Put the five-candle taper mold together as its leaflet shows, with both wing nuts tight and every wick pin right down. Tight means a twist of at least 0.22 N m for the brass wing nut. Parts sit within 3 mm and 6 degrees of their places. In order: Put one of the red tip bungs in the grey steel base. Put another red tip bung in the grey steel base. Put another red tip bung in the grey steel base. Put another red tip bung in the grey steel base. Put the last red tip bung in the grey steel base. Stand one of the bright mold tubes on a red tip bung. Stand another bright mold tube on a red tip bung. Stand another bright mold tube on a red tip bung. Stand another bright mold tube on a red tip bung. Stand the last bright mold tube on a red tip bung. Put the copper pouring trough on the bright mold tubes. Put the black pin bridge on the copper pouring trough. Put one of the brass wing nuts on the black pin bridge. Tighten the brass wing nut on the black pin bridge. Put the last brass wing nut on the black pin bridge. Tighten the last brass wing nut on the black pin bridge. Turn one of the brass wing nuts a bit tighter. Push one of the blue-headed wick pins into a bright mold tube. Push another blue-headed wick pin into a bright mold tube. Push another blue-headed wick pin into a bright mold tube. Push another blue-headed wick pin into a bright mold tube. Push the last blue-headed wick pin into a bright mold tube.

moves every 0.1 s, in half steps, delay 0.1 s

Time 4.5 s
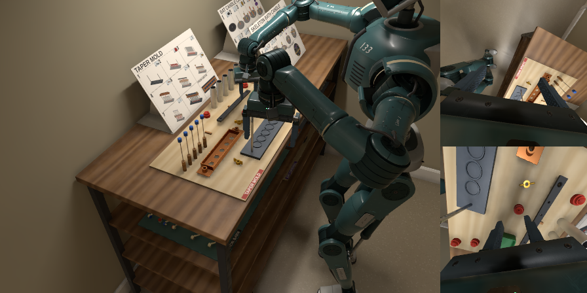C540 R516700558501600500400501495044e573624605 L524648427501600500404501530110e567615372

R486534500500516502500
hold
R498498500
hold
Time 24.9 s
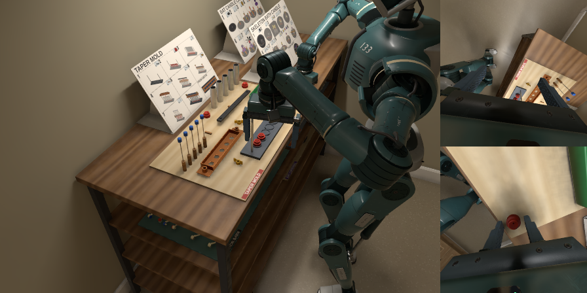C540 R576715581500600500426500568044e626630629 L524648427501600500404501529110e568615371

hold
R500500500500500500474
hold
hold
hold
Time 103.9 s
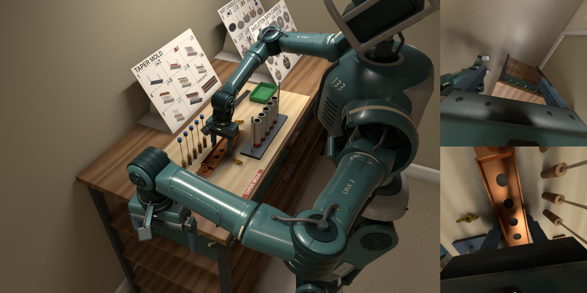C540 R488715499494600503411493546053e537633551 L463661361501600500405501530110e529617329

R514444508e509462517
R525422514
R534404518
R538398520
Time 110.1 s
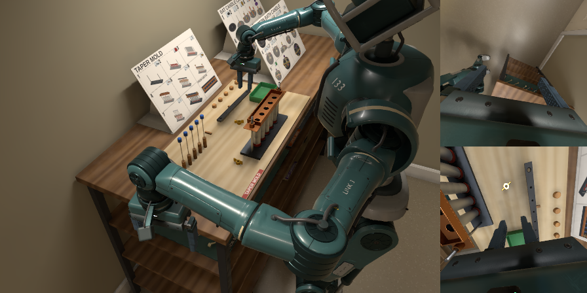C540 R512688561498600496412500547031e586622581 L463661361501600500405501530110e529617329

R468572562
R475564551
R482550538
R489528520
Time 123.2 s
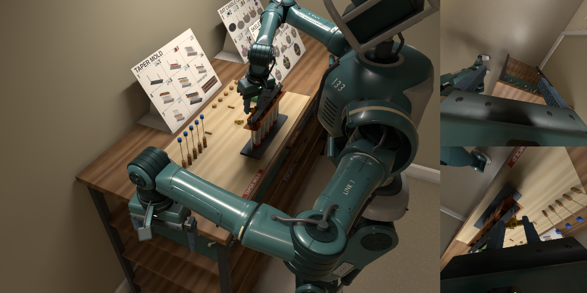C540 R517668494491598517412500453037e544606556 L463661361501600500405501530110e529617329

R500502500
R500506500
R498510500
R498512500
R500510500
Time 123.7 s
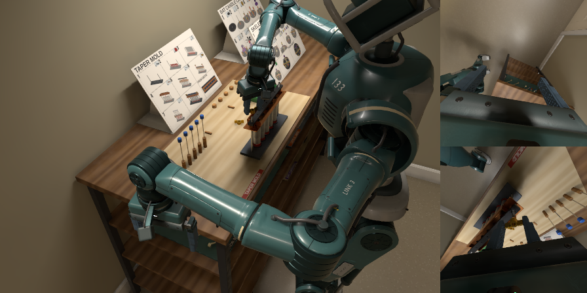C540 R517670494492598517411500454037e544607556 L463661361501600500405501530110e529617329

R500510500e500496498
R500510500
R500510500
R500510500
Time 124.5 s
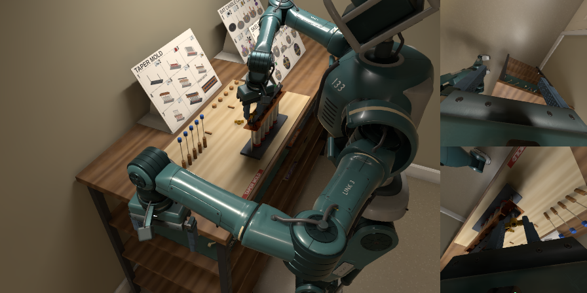C540 R516674494492598517411500454037e543608556 L463661361501600500405501530110e529617329

R500510500
R500510500
R500510500
R500508500
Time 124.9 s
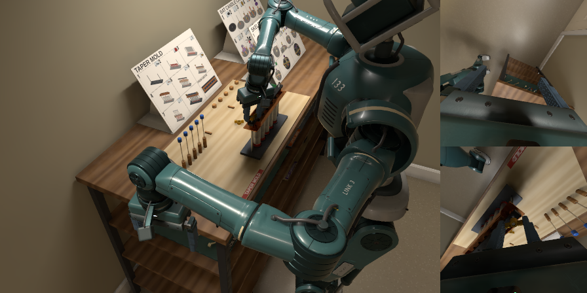C540 R516676494492598517411500454037e542609556 L463661361501600500405501530110e529617329

R500500500
hold
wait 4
R500500500500516500500
R500500500500534502500
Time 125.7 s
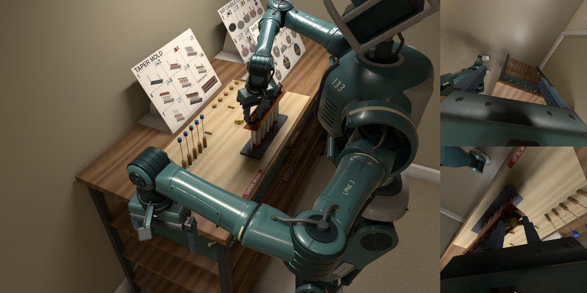C540 R516677494492598517411500454037e542609556 L463661361501600500405501530110e529617329

R500500500502550502500
R498500502500560500500
R500500502500564500500
R500500500502564502500
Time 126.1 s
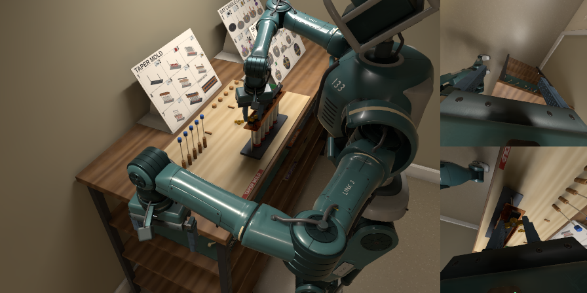C540 R516677494499598519400500493037e541610554 L463661361501600500405501530110e529617329

R500500500502556502500
R500502500500542500514e497496494
R500502500500522500513
hold
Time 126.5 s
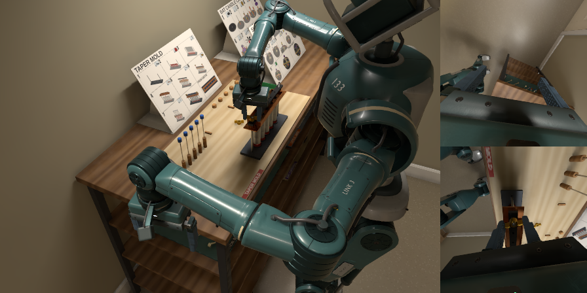C540 R516677494506598519404500527038e540610553 L463661361501600500405501530110e529617329

hold
R500498500500500502500
R500496500494500503500
R500496500489500504500
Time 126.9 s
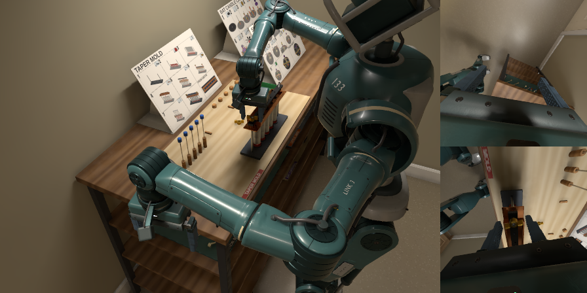C540 R516677494506598519405500530050e540609553 L463661361501600500405501530110e529617329

R500494502485500505500
R500492502481500505500
R500492500481500505500
R500494500485500505500
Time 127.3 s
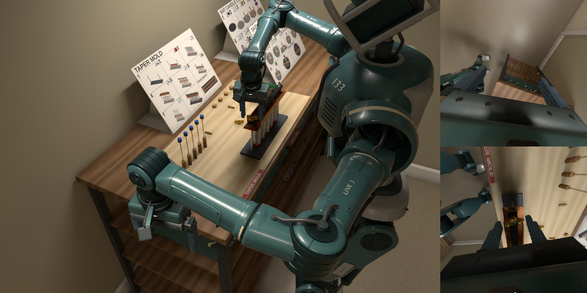C540 R516676494502600508405500531050e545611559 L463661361501600500405501530110e529617329

hold
hold
R500500498500500500500
hold
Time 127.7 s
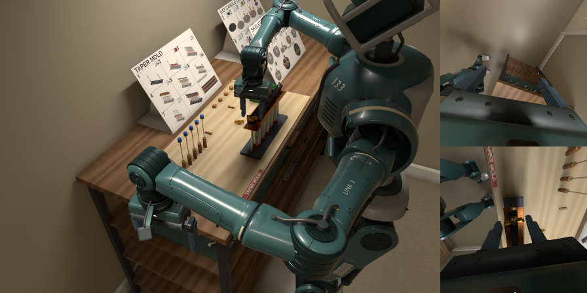C540 R516675494500600501405500530050e548612562 L463661361501600500405501530110e529617329

R500500502
R504500513
R512500524
R524500522
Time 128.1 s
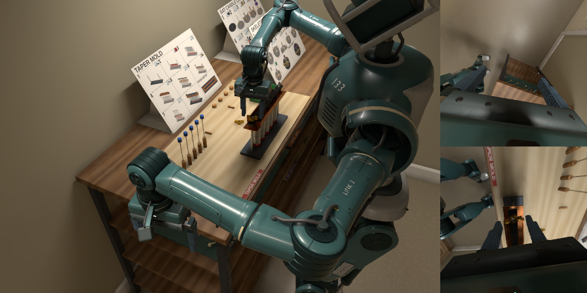C540 R517675496500600501405500531050e549612563 L463661361501600500405501530110e529617329

R535500514
R535500504
R532500494
R529500483
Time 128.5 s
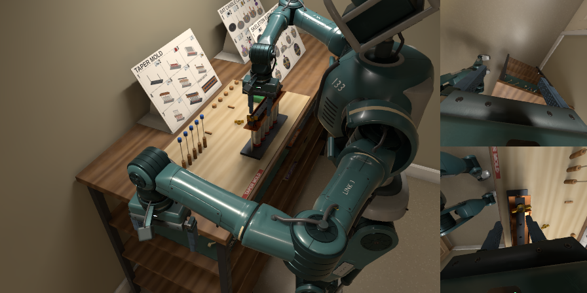C540 R524675498500600501405500531050e554612567 L463661361501600500405501530110e529617329

R526500473
R514502463
R501502457e464490468
R484500458
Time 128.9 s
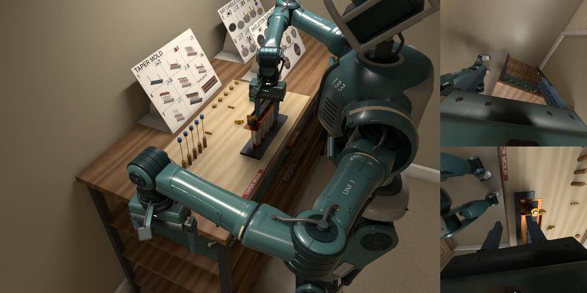C540 R528675492500600501405500531050e551612564 L463661361501600499405501530110e529617329

R473500464
R466500480
R463500498
R467500518
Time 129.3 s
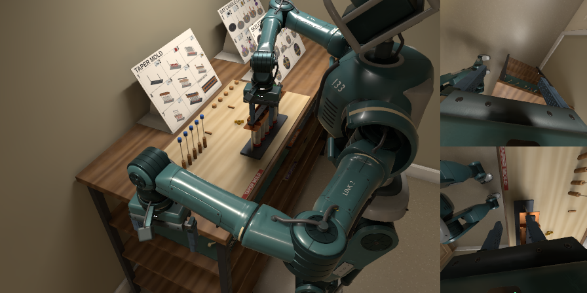C540 R522675486501600501405500531049e544611558 L463661361501600499405501530110e529618329

R475500531
R491500542
R506500546
R521500541
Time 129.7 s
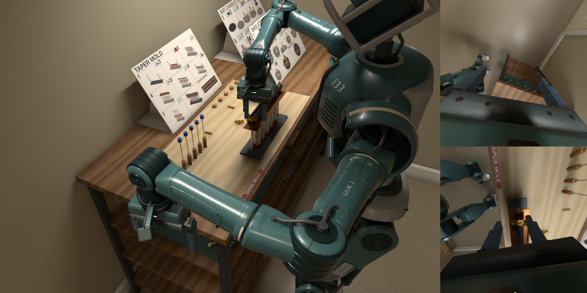C540 R519675492500600500405500530050e547612561 L463661361501600500405501530110e529618329

R534500529
R538500507
R535502492
R526502475e486490488
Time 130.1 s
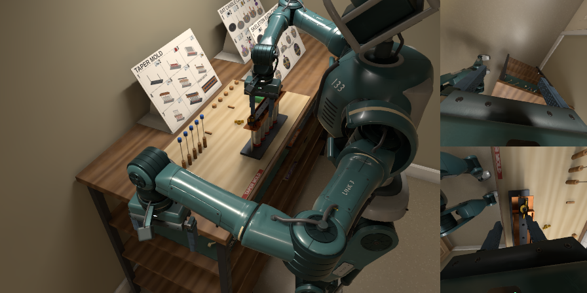C540 R525675497500600500405500531050e553613566 L463661361501600500405501530110e529618329

R515500461
R500500455
R486500456
R472500466
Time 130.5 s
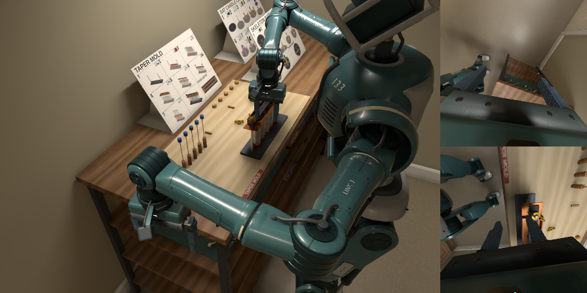C540 R528675490500600501405500531050e548611562 L463661361501600499405501530110e529617329

R464500482
R464500502
R469500518
R477500532
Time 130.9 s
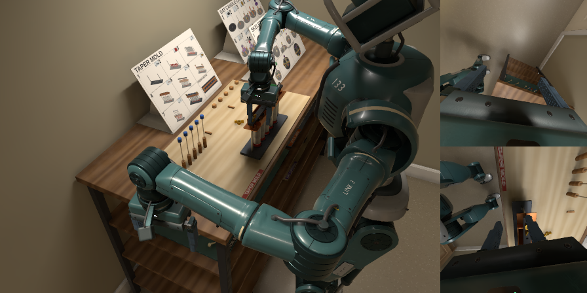C540 R521675487501600501405500531049e544611558 L463661361501600499405501530110e529617329

R492500544
R510500545
R523500541
R533502525
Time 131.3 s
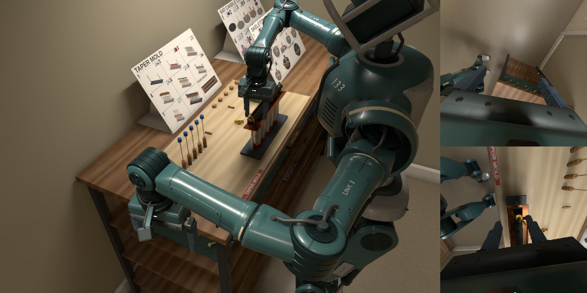C540 R520675495500600500405500531050e549613563 L463661361501600500405501530110e529617329

R536502506e519494513
R534500486
R527500471
R511500459
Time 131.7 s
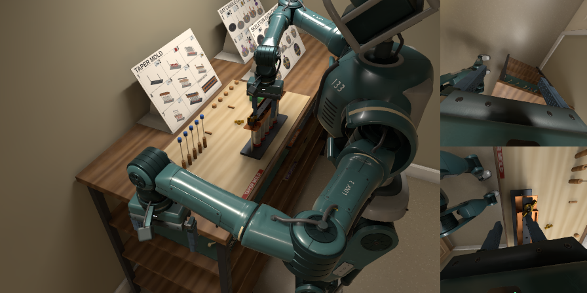C540 R528676495500600501405500531050e552612565 L463661361501600499405501530110e529618329

R496500454
R482500458
R470500469
R465500488
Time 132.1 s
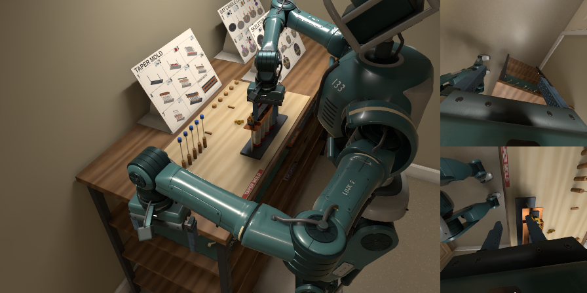C540 R526676487500600501405500531050e546611560 L463661361501600499405501530110e529618329

R464500504
R469500522
R480500536
R496500543
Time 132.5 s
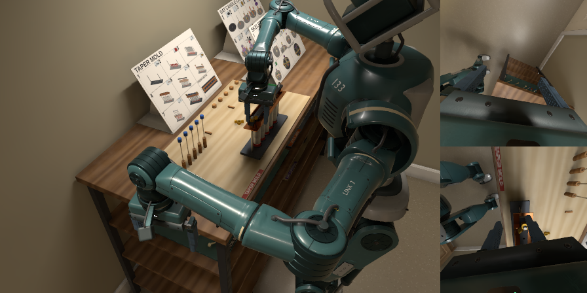C540 R519676489501600501405500531049e544612558 L463661361501600500405501530110e529618329

R512500545
R525502538
R535502524e531494523
R537500504
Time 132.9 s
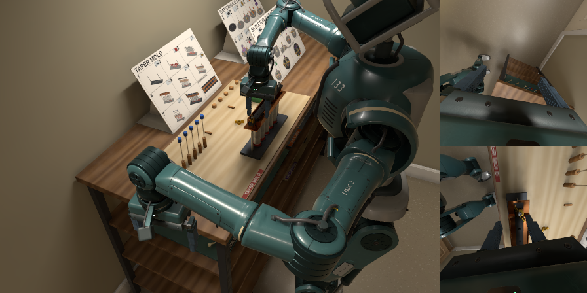C540 R522676497500600500405500530050e551613565 L463661361501600500405501530110e529618329

R534500484
R523500468
R509500458
R494500456
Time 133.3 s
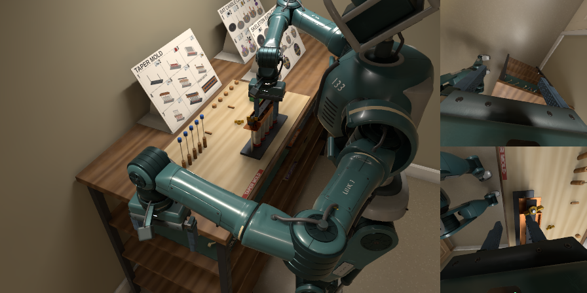C540 R528676493500600501405500531050e552612565 L463661361501600499405501530110e529617329

R480500459
R468500471
R463500488
R465500508
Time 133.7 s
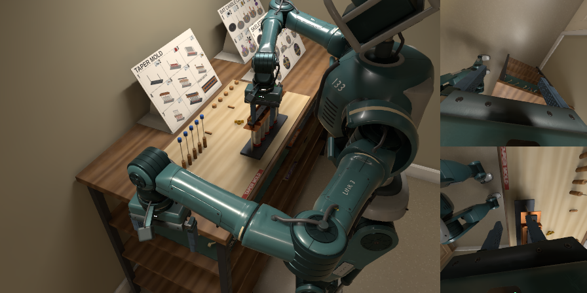C540 R524676486501600501405500531050e544611558 L463661361501600500405501530110e529617329

R472500523
R484500533
R496500535
R505500528
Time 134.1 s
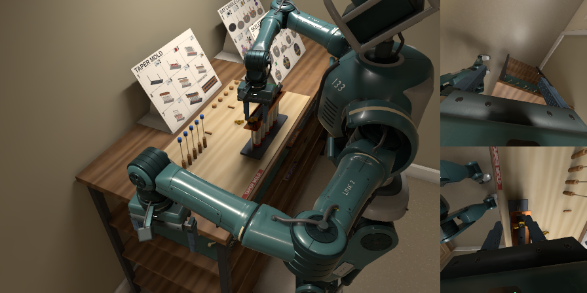C540 R519676491500600500405500530050e546612560 L463661361501600500405501530110e529617329

R503502518
R490500510
R478500504
R484500501
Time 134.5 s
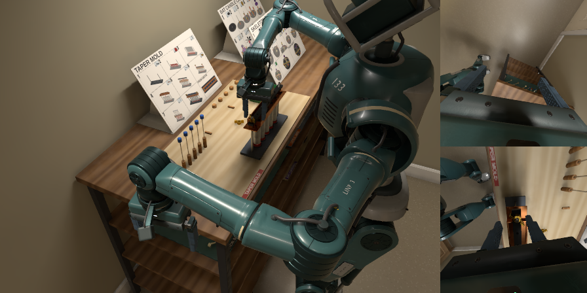C540 R518676494500600501405500531050e548613563 L463661361501600500405501530110e529617329

R494500499
hold
hold
R499478504500502500500e506482501
R498458513500508500500
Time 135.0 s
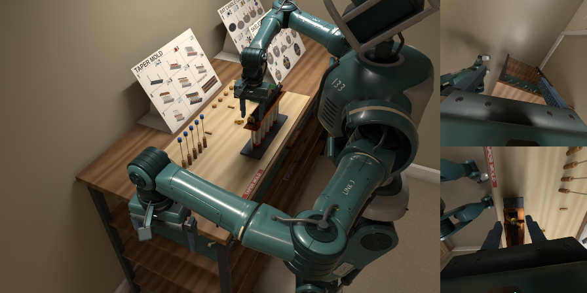C540 R516676494500600501405500530050e548613562 L463661361501600500405501530110e529617329

R491460540500528500500
R486476570500550500481
R483496586500560500500
R481514589500562500500
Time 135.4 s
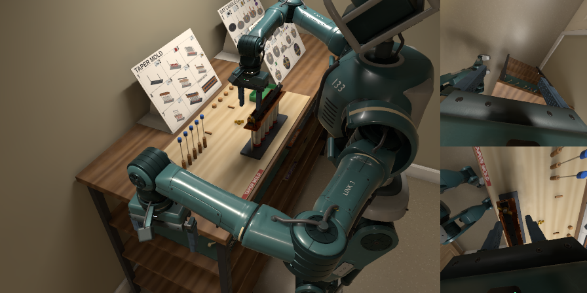C540 R514669502500600501413500549045e554610566 L463661361501600500405501530110e529618329

R483534584500562500500
R482548582500560502500
R483556578500556502500
R485562574500552500500e527522515
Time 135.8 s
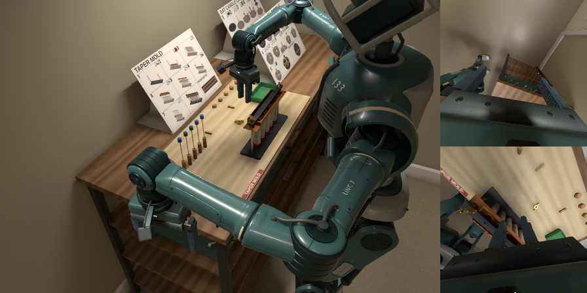C540 R510675521500600500445500583031e564614573 L463661361501600500405501530110e529618329

R486570568500546500500e520520511
R487576561502542500500
R487580553502538502500
R490580545500532502500
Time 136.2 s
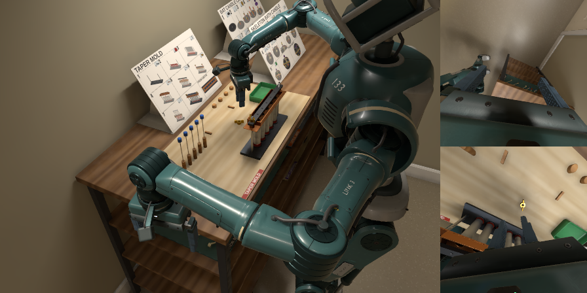C540 R507692537501600500481500598031e569622576 L463661361501600500405501530110e529618329

R497572527500518500500
R499558508500506500500
R498532500
hold
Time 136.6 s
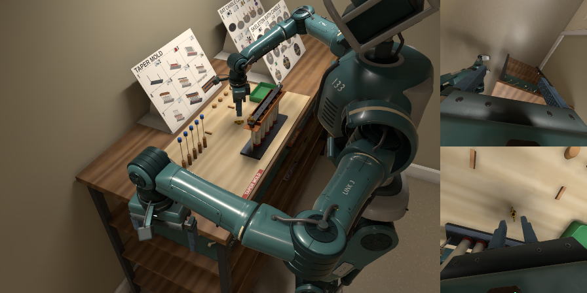C540 R506706542500600500493500600031e568626576 L463661361501600500405501530110e529618329

hold
hold
R500512500500506502500
R502526500500510502500
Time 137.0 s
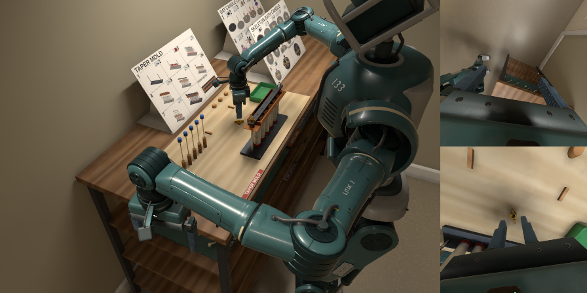C540 R506707542500600500493500600031e568626576 L463661361501600500405501530110e529618329

R502536500500508500500
R500540498500506500500
R500532500
R500520500
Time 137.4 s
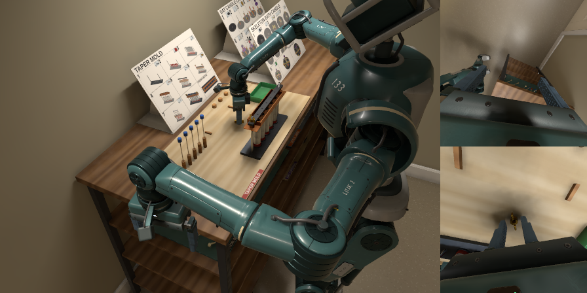C540 R506715542500600500499500600031e567629575 L463661361501600500405501530110e529618329

R500508500
hold
R500500500500500500477
hold
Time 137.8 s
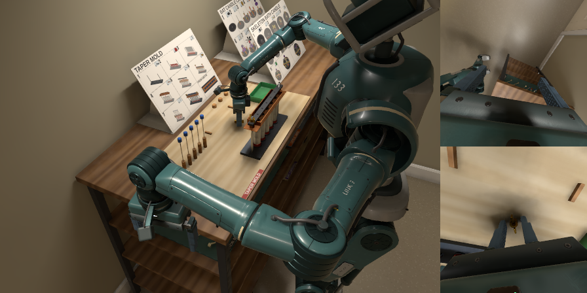C540 R506716542499600500499500600031e567630575 L463661361501600500405501530110e529618329

hold
hold
hold
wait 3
R502488500
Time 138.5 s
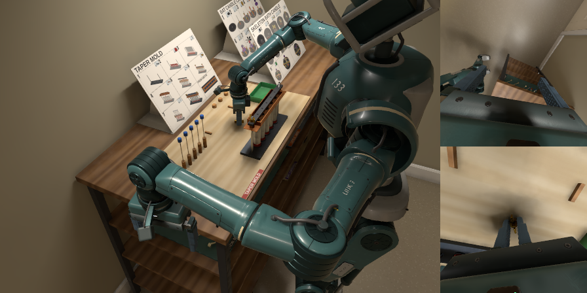C540 R506717542499600500499500600016e567630575 L463661361501600500405501530110e529618329

R506472501e511482506
R519448505e524470512
R532430507e544470519
R542416507500498500500
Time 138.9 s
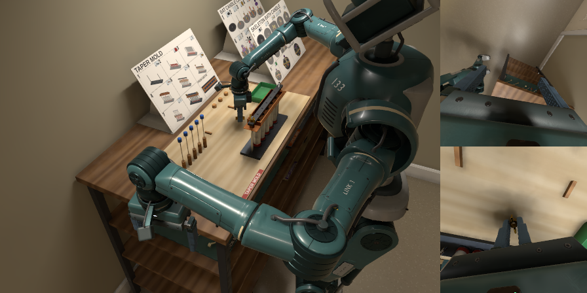C540 R508710542499600500499500600016e569627576 L463661361501600500405501530110e529617329

R548410508
R554410509
R557412510500498498500
R563416509
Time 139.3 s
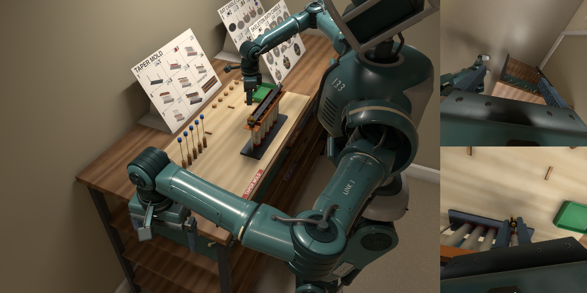C540 R518691544498600500499500600016e583622580 L463661361501600500405501530110e529617329

R569422510500498498500
R577432513
R582444514500498498500
R575464513
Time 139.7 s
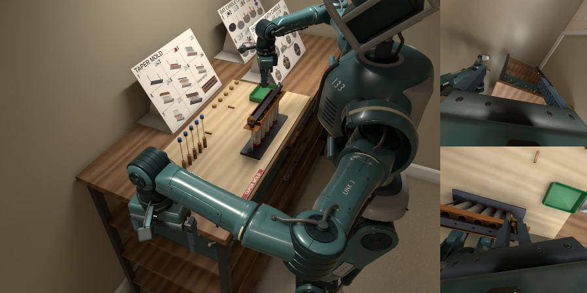C540 R533674546499600500497500600016e600621582 L463661361501600500405501530110e529617329

R563482511502498498500
R536492506
R511498502
hold
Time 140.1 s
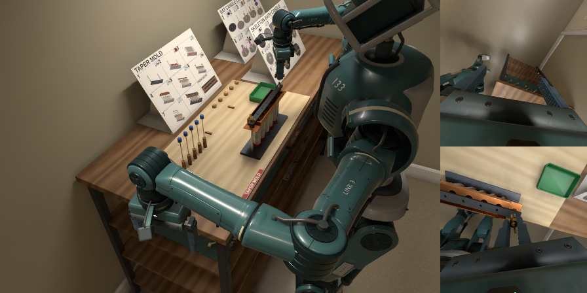C540 R546669549499600501496499600016e613624581 L463661361501600500405501530110e529617329

hold
hold
R500504500
R500508500
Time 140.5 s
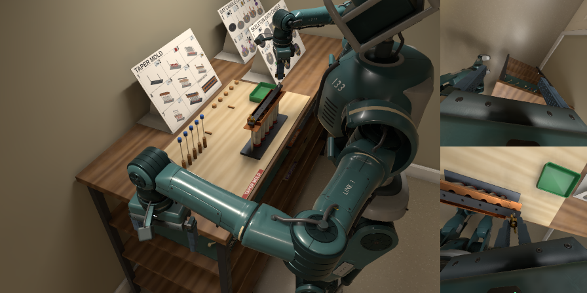C540 R545669549500600501496499600016e613624581 L463661361501600500405501530110e529617329

R500512500
R500512500
R500510500
R500510502
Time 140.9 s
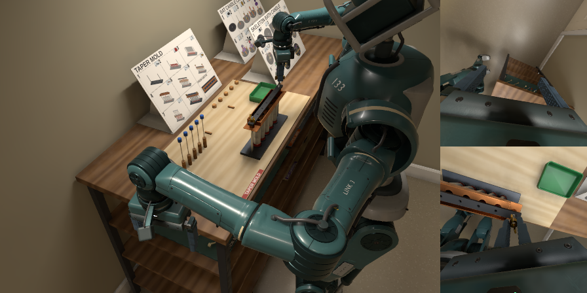C540 R546672549500600501496499600016e614625581 L463661361501600500405501530110e529617329

R500512502
R500512500498500500500
R500510500
R500510500
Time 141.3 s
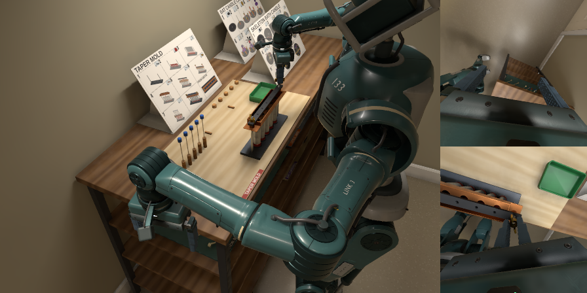C540 R546674549499600500496500600016e614625580 L463661361501600500405501530110e529617329

R500512500
R500512500
R500512500
R500510500
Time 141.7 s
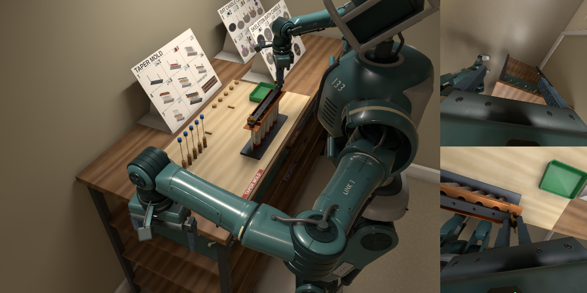C540 R545677549499600500496500600016e614625580 L463661361501600500405501530110e529617329

R500506500
R500500500
hold
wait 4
R500500500500516500500
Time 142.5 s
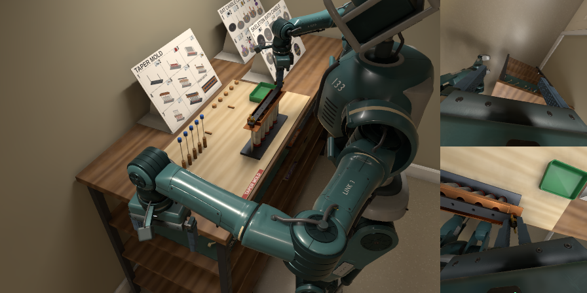C540 R545677549499600500496500600016e614625580 L463661361501600500405501530110e529617329

R500500500500534500500
R500500500500550500500
R500500500500562500500
R500500500500566500500
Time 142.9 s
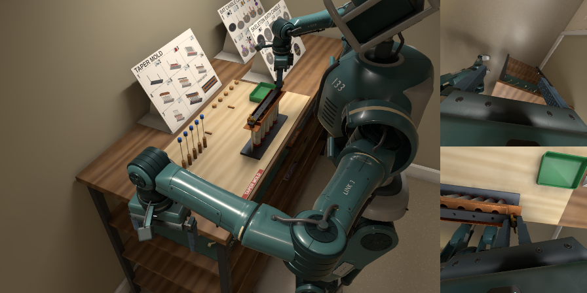C540 R545677549499600500518500598016e614625580 L463661361501600500405501530110e529617329

R500500500500564500500
R500500500500556500500
R500502500500542500534
R500502500500524500500
